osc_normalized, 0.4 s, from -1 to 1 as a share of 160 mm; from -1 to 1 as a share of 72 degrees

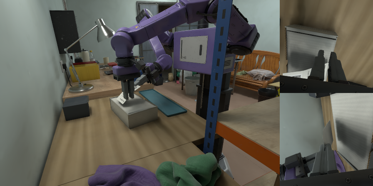R 540 40 146, 91 13 -39, -39 0 -92, 0. L 620 121 133, 0 0 -100, 100 -1 0, 14. Base. Camera 850 636 340, -45 -83 -33, -86 50 -6

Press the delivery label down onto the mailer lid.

[-0.060, 0.000, -0.188, 0.000, 0.000, 0.000, 1.00, -0.004, -0.055, -0.013, 0.000, 0.000, 0.000, 0.70, 0.000, 0.000, 0.000]
